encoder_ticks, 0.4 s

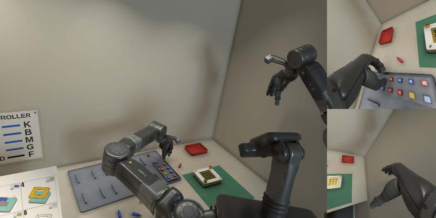R joints 148 8 -78 42 -94 106 -145, 545 -85 1293, 0 0 -100, 100 -1 0, 96, tips 15 -12 123, 21 106 124, 4 106 125, -13 107 122, -28 104 102. L joints 117 60 -107 86 94 -51 6, 619 339 871, 0 0 -100, -94 34 0, 22, tips 15 -29 124, 24 -65 125, 7 -65 125, -10 -40 66, -21 -39 60. Torso joints 163. Base. Camera -459 280 1599, 92 8 -39, 14 -99 10
3730,2140,1164,2528,979,3256,396,96,15,-12,123,21,106,124,4,106,125,-13,107,122,-28,104,102,3383,2730,835,3027,3123,1467,2118,22,15,-29,124,24,-65,125,7,-65,125,-10,-40,66,-21,-39,60,163,0,0,2048

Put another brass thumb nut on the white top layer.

3729,2141,1164,2529,979,3255,396,96,15,-12,123,21,106,124,4,106,125,-13,107,122,-28,104,102,3396,2669,776,2913,2917,1410,2549,22,15,-28,124,24,-65,125,6,-66,125,-10,-40,66,-21,-39,60,163,0,0,2048
